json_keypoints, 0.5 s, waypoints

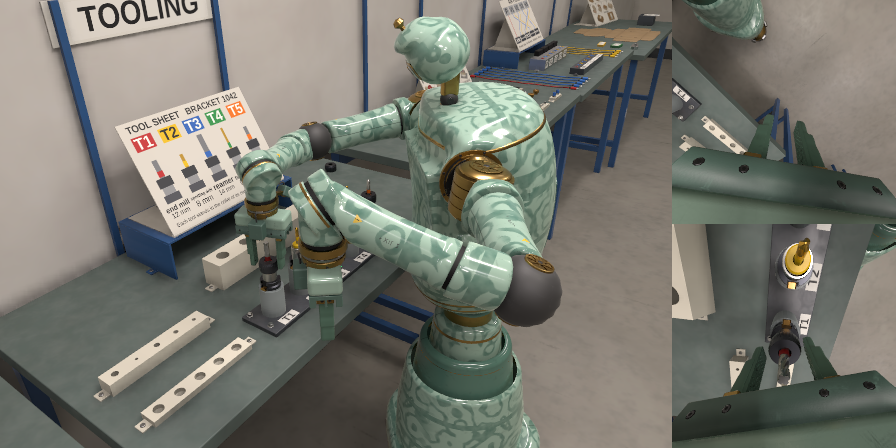R 491 110 967, 1 0 -100, -95 32 -1, 52. L 368 457 1064, 0 0 -100, 0 100 0, 30. Base. Camera 367 1116 1602, -2 -88 -48, -100 5 -4
{"right": {"points": [489.3, 109.9, 1086.8, 525.0, 98.2, 967.2, 456.4, 121.4, 966.4]}, "left": {"points": [367.8, 456.5, 1184.4, 368.2, 481.4, 1064.4, 368.0, 431.6, 1064.4]}, "base": [0.0, 0.0, 0.000]}

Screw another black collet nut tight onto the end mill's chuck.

{"right": {"points": [489.3, 110.1, 1086.7, 517.7, 134.2, 967.0, 463.6, 86.3, 966.3]}, "left": {"points": [367.8, 456.5, 1184.3, 368.3, 481.4, 1064.3, 368.1, 431.5, 1064.3]}}
